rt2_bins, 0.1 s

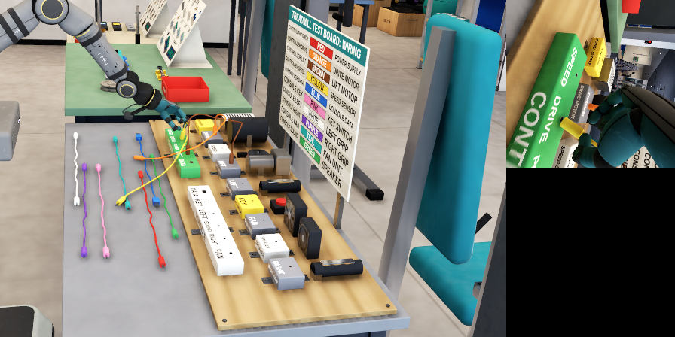R 648 97 875, 54 -49 -68, 67 75 0, 9, tips 14 24 90, 15 54 92, 6 36 62. Base. Camera 352 -1774 1542, 25 89 -38, 97 -24 7

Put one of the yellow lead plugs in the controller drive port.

0 128 128 128 128 128 128 251 128 128 128 128 128 128 128 128 128 128 128 128
